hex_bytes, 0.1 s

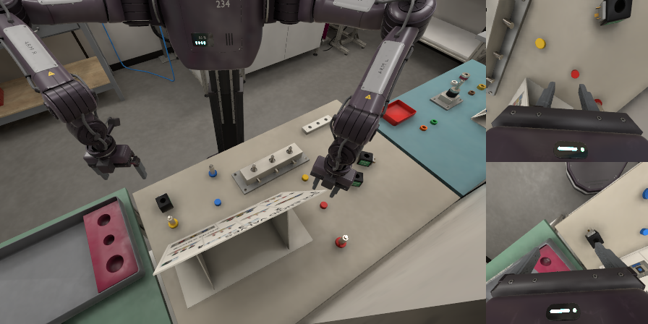R -380 617 398, 0 100 0, 100 0 1, 110. L 244 669 370, 0 100 0, 86 0 -51, 47. Base. Camera 1620, -2 81 58, 100 2 0

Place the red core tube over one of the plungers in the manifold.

8008008008008008000007469218078088147D693C800800800
